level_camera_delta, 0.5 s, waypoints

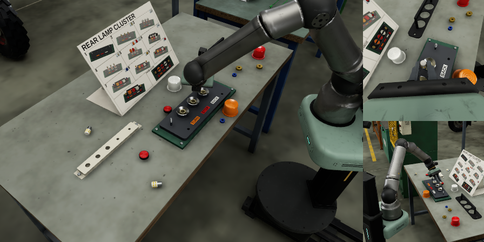R 72 711 878, 11 73 67, 99 0 -17, 16. Base. Camera 810, 0 73 69, 100 -1 0

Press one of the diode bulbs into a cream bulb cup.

R519519508518494497491 B500500500
